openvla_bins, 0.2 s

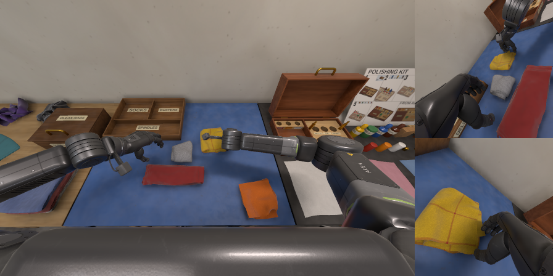R 107 30 718, 8 57 82, 19 -82 54, 45, tips 15 16 125, 21 77 125, 4 77 125, -12 78 122, -28 79 109. L -214 55 550, 8 48 87, -57 74 -36, 58, tips 15 -10 124, 21 -83 125, 4 -84 125, -13 -84 122, -28 -86 109. Base. Head 0 54. Camera 624, 0 -58 -82

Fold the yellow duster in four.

129 128 129 128 128 128 120 128 128 128 128 128 128 128 128 128 128 128 128 128 128 128 129 128 128 128 128 128 154 128 128 128 128 128 128 128 128 128 128 128 128 128 128 128 128 128 128 128 128
